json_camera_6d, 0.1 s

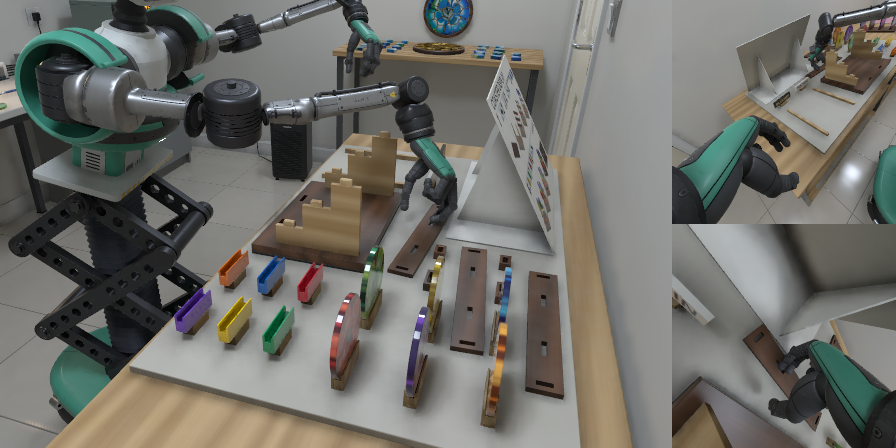R 164 -26 1052, -36 91 19, 91 39 -13, 45, tips 14 16 125, 24 75 125, 7 77 125, -10 40 66, -22 40 59. L 57 -423 1496, -27 95 18, -73 -32 61, 40, tips 15 -19 125, 23 -74 125, 6 -74 125, -10 -40 66, -22 -39 59. Base. Camera 501, 1 -89 -46
{"right": {"position": [0.164, -0.026, 1.052], "rotation": [0.196, -0.126, 0.972, 0.912, 0.387, -0.134], "gripper": 0.045, "thumb": [0.014, 0.016, 0.125], "index": [0.024, 0.075, 0.125], "middle": [0.007, 0.077, 0.125], "ring": [-0.010, 0.040, 0.066], "little": [-0.022, 0.040, 0.059]}, "left": {"position": [0.057, -0.423, 1.496], "rotation": [-0.632, -0.034, -0.774, -0.727, -0.322, 0.607], "gripper": 0.040, "thumb": [0.015, -0.019, 0.125], "index": [0.023, -0.074, 0.125], "middle": [0.006, -0.074, 0.125], "ring": [-0.010, -0.040, 0.066], "little": [-0.022, -0.039, 0.059]}, "base": [0.000, 0.000, 0.000]}

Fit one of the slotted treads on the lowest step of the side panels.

{"right": {"position": [0.164, -0.024, 1.053], "rotation": [0.195, -0.126, 0.973, 0.911, 0.390, -0.132], "gripper": 0.051, "thumb": [0.015, 0.016, 0.125], "index": [0.025, 0.086, 0.125], "middle": [0.006, 0.077, 0.125], "ring": [-0.010, 0.040, 0.065], "little": [-0.021, 0.040, 0.058]}, "left": {"position": [0.059, -0.423, 1.496], "rotation": [-0.631, -0.035, -0.775, -0.726, -0.323, 0.607], "gripper": 0.040, "thumb": [0.015, -0.019, 0.125], "index": [0.023, -0.074, 0.125], "middle": [0.006, -0.074, 0.125], "ring": [-0.010, -0.041, 0.066], "little": [-0.022, -0.039, 0.059]}, "base": [0.000, 0.000, 0.000]}
